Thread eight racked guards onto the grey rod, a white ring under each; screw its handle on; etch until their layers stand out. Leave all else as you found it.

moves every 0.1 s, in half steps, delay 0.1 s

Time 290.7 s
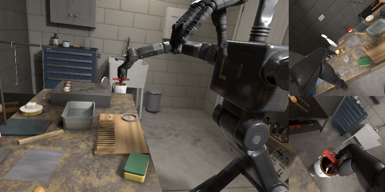C518 R470583578500600500444500583006t515534624i521557625m504554625r487553622l473551608e559510566 L533504354500600500598499518096t515512623i521394624m504394625r487393622l472396602e624467317

hold
hold
hold
hold
hold
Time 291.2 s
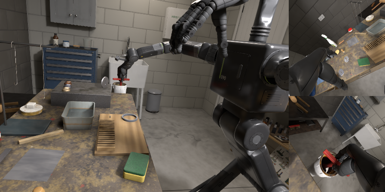C518 R470583578500600500444500583006t515534624i521557625m504554625r487553622l473551608e559510566 L533504354500600500598499518096t515512623i521394624m504394625r487393622l472396602e624467317

hold
hold
hold
hold
hold
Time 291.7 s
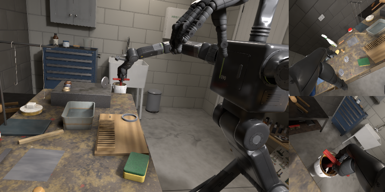C518 R470583578500600500444500583006t515534624i521557625m504554625r487553622l473551608e559510565 L533504354500600500598499518096t515512623i521394624m504394625r487393622l472396602e624467317

hold
hold
hold
hold
hold
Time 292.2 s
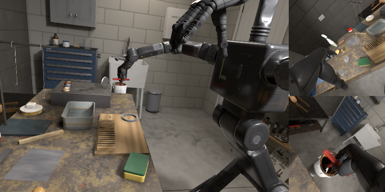C518 R470583578500600500444500583006t515534624i521557625m504554625r487553622l473551608e559510565 L533504354500600500598499518096t515512623i521394624m504394625r487393622l472396602e624467317

hold
hold
hold
hold
hold
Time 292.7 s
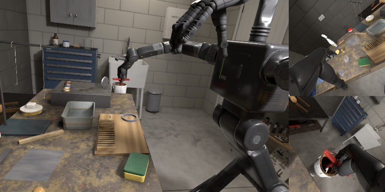C518 R470583578500600500444500583006t515534624i521557625m504554625r487553622l473551608e559510565 L533504354500600500598499518096t515512623i521394624m504394625r487393622l472396602e624467317

hold
hold
hold
hold
hold
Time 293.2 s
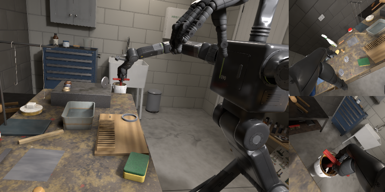C518 R470583578500600500444500583006t515534624i521557625m504554625r487553622l473551608e559510565 L533504354500600500598499518096t515512623i521394624m504394625r487393622l472396602e624467317

hold
hold
hold
hold
hold
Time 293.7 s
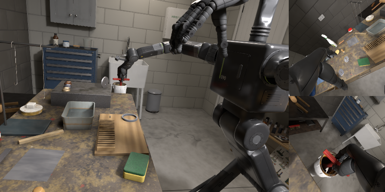C518 R470583578500600500444500583006t515534624i521557625m504554625r487553622l473551608e559510565 L533504354500600500598499518096t515512623i521394624m504394625r487393622l472396602e624467317

hold
hold
hold
hold
hold
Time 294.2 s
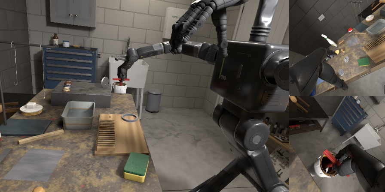C518 R470583578500600500444500583006t515534624i521557625m504554625r487553622l473551608e559510565 L533504354500600500598499518096t515512623i521394624m504394625r487393622l472396602e624467317

R502488498
R502482498
R502472498
R502464498
R502458498
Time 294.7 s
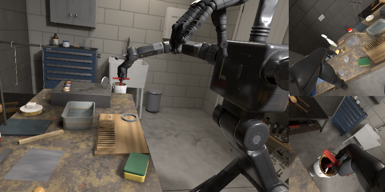C518 R470580578500600500444500583006t515534624i521557625m504554625r487553622l473551608e560510566 L533504354500600500598499518096t515512623i521394624m504394625r487393622l472396602e624467317

R502454498
R502450498
R502450498
R502450498
R502450498
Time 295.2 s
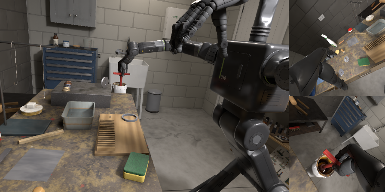C518 R470571578500600500444500583006t515534624i521557625m504554625r487553622l473551608e561508567 L533504354500600500598499518096t515512623i521394624m504394625r487393622l472396602e624467317

R502452498
R502450498
R502450498
R502450498
R504454497
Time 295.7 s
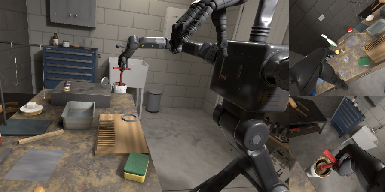C518 R470562578500600500444500583006t515534624i521557625m504554625r487553622l473551608e562507567 L533504354500600500598499518096t515512623i521394624m504394625r487393622l472396602e624467317

R502458498
R502466498
R502476498
hold
hold
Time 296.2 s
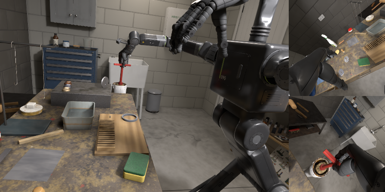C518 R470556578500600500444500583006t515534624i521557625m504554625r487553622l473551608e563506567 L533504354500600500598499518096t515512623i521394624m504394625r487393622l472396602e624467317

R501488496
hold
hold
hold
hold
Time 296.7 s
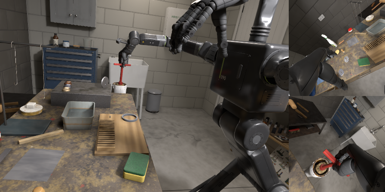C518 R470556578500600500444500583006t515534624i521557625m504554625r487553622l473551608e563506567 L533504354500600500598499518096t515512623i521394624m504394625r487393622l472396602e624467317

hold
hold
hold
hold
hold
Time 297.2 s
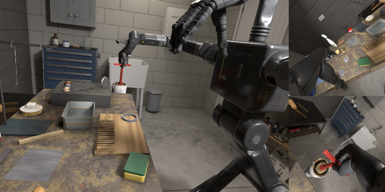C518 R469556578500600500444500583006t515534624i521557625m504554625r487553622l473551608e563506567 L533504354500600500598499518096t515512623i521394624m504394625r487393622l472396602e624467317

hold
hold
hold
hold
hold
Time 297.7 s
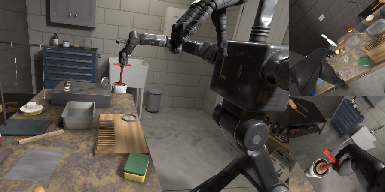C518 R469556578500600500444500583006t515534624i521557625m504554625r487553622l473551608e563506567 L533504354500600500598499518096t515512623i521394624m504394625r487393622l472396602e624467317

hold
hold
hold
hold
hold
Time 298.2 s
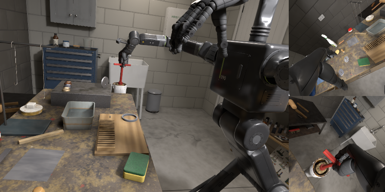C518 R469556578500600500444500583006t515534624i521557625m504554625r487553622l473551608e563506567 L533504354500600500598499518096t515512623i521394624m504394625r487393622l472396602e624467317

hold
hold
hold
hold
hold
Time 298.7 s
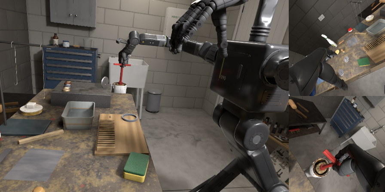C518 R469556578500600500444500583006t515534624i521557625m504554625r487553622l473551608e563506567 L533504354500600500598499518096t515512623i521394624m504394625r487393622l472396602e624467317

hold
hold
hold
hold
hold
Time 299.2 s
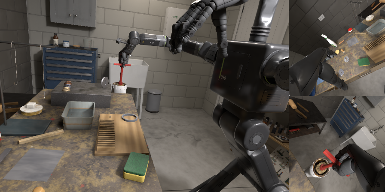C518 R469556578500600500444500583006t515534624i521557625m504554625r487553622l473551608e563506567 L533504354500600500598499518096t515512623i521394624m504394625r487393622l472396602e624467317

hold
hold
hold
hold
hold
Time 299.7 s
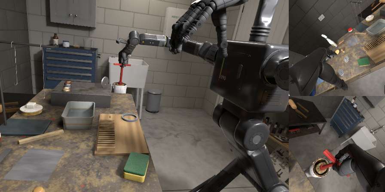C518 R469556578500600500444500583006t515534624i521557625m504554625r487553622l473551608e563506567 L533504354500600500598499518096t515512623i521394624m504394625r487393622l472396602e624467317

R502488498
R502484498
R502478498
R502474498
R502468498
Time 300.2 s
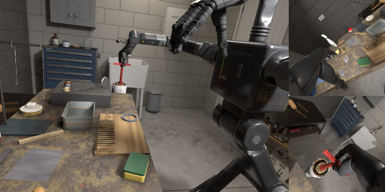C518 R469555578500600500444500583006t515534624i521557625m504554625r487553622l473551608e563506567 L533504354500600500598499518096t515512623i521394624m504394625r487393622l472396602e624467317

R504464497
R504462497
R504460497
R502460498
R502458498
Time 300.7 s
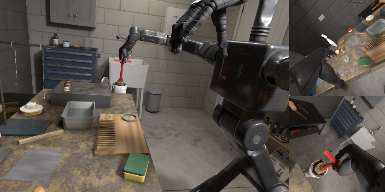C518 R470548578500600500444500583006t515534624i521557625m504554625r487553622l473551608e563505567 L533504354500600500598499518096t515512623i521394624m504394625r487393622l472396602e624467317

R502460498
R502460498
R502460498
R502458498
R502458498
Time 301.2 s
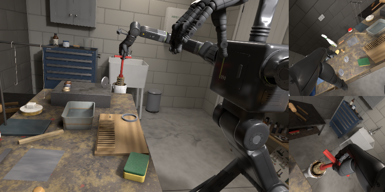C518 R469541578500600500444500583006t515534624i521557625m504554625r487553622l473551608e562503566 L533504354501600500598499518096t515512623i521394624m504394625r487393622l472396602e624467317

R502460498
R502460498
R502460498e495484495
R502458498e497482494
R502458498
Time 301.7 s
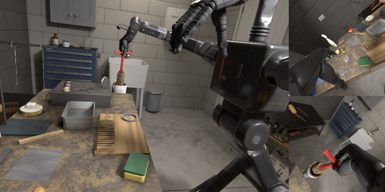C518 R469534578500600500444500583006t515534624i521557625m504554625r487553622l473551608e561501566 L533504354501600500598499518096t515512623i521394624m504394625r487393622l472396602e624467317

R504460497
R504460497
R504460497
R501460496
R501466496
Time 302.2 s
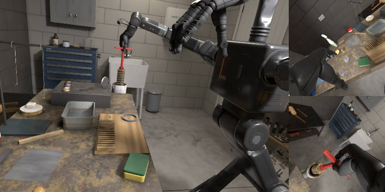C518 R469527578500600500444500583006t515534624i521557625m504554625r487553622l473551608e560498564 L533504354500600500598499518096t515512623i521394624m504394625r487393622l472396602e624468317

R501470496
R504476497
R504480497
hold
hold
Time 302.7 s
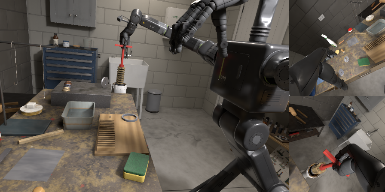C518 R469524578500600500444500583006t515534624i521557625m504554625r487553622l473551608e559496564 L533504354500600500598499518096t515512623i521394624m504394625r487393622l472396602e624468317

R502488498
hold
hold
hold
hold
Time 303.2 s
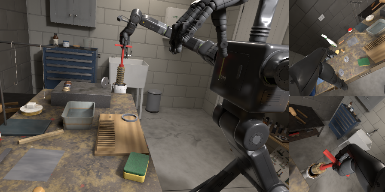C518 R469524578500600500444500583006t515534624i521557625m504554625r487553622l473551608e559496563 L533504354501600500598499518096t515512623i521394624m504394625r487393622l472396602e624468317

hold
hold
hold
hold
hold
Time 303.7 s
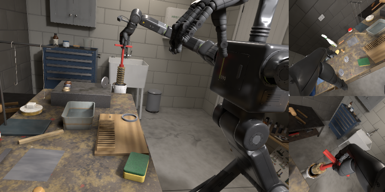C518 R469524578500600500444500583006t515534624i521557625m504554625r487553622l473551608e559496563 L533504354500600500598499518096t515512623i521394624m504394625r487393622l472396602e624468317

hold
hold
hold
hold
hold
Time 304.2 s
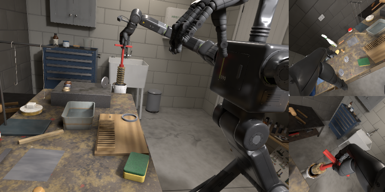C518 R469524578500600500444500583006t515534624i521557625m504554625r487553622l473551608e559496563 L533504354500600500598499518096t515512623i521394624m504394625r487393622l472396602e624468317

hold
Rt500530487m501495498r501496499
hold
hold
hold
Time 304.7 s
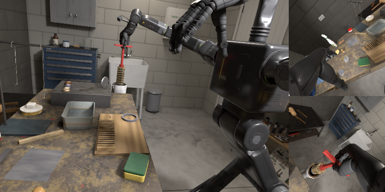C518 R469524578500600500444500583006t514534624i521556625m504554625r487553622l473551608e559496563 L533504354500600500598499518096t515512623i521394624m504394625r487393622l472396602e624468317

hold
Rr501495498
hold
hold
hold
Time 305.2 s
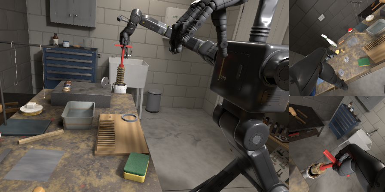C518 R469524578500600500444500583006t514534624i521556625m504553626r488553622l473551608e559496563 L533504354500600500598499518096t515512623i521394624m504394625r487393622l472396602e624468317

hold
hold
hold
hold
hold
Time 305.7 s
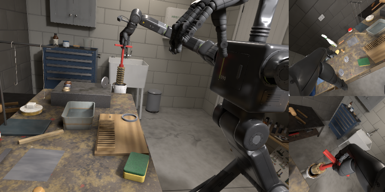C518 R469524578500600500444500583006t514534624i521556625m504553626r488553622l473551608e559496563 L533504354501600500598499518096t515512623i521394624m504394625r487393622l472396602e624468317

hold
hold
hold
hold
hold
